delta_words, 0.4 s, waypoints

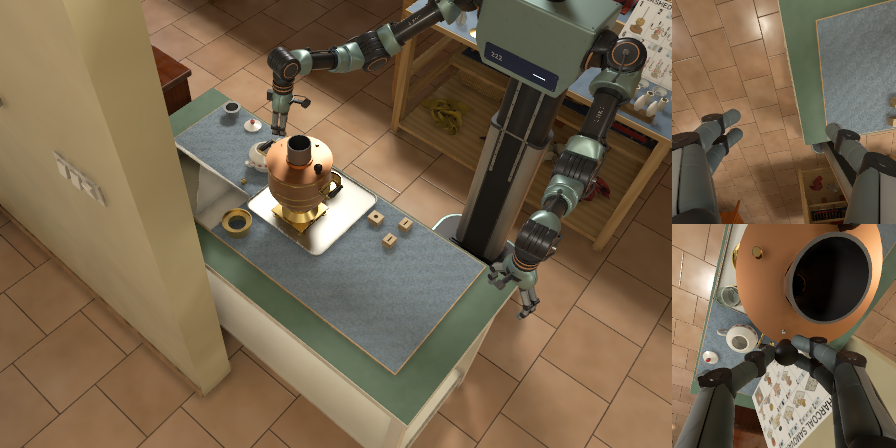R -119 1305 1356, -6 100 -3, -20 -4 -98, 16, tips 0 -17 145, 12 16 147, -12 17 147. L 467 1283 767, 0 100 -1, -57 1 82, 92, tips 0 55 145, 12 -55 146, -12 -54 147. Base. Camera 1664, 3 80 61, 100 -4 0

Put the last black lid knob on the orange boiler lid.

R left 6 down 31 tipaway 2 ccw 1 tipright 3 close 15t500513494i500490496m500489496 L right 0 tipaway 0 close 1t500500500i500500500m500499500 B500500500
